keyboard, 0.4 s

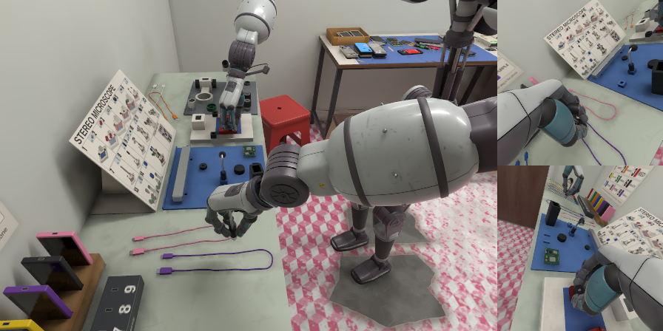R -62 621 965, 0 100 0, -46 0 -89, 17, tips 22 36 153, 34 74 154, 9 74 154. L -38 566 434, 0 100 0, 94 0 -34, 5, tips 22 -44 152, 34 -67 154, 9 -71 153. Base. Camera 1478, 0 65 76, 100 1 0

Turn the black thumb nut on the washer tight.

R> e6 x17 thumb 0 8 -2 index -1 -5 -1 middle 0 -4 -2 L> x5
